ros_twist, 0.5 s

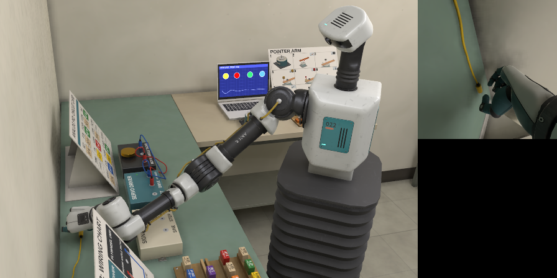R 373 -725 27, -60 -41 -69, 57 -82 0, 13, tips 17 27 106, 18 67 107, 6 43 74, -10 40 66, -21 39 60. Base. Camera 1354 30 977, -84 -29 -46, -34 94 4

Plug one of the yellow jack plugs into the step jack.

twist: {linear: {x: 0.006, y: -0.006, z: -0.031}, angular: {x: -0.01, y: 0.02, z: -0.02}}
gripper: {position: 0.013}
thumb: {thumb_x: 0.000, thumb_y: 0.000, thumb_z: 0.000}
index: {index_x: 0.000, index_y: 0.000, index_z: 0.000}
middle: {middle_x: 0.000, middle_y: 0.000, middle_z: 0.000}
ring: {ring_x: 0.000, ring_y: 0.000, ring_z: 0.000}
little: {little_x: 0.000, little_y: 0.000, little_z: 0.000}
cmd_vel: {linear: {x: 0.000, y: 0.000}, angular: {z: 0.000}}
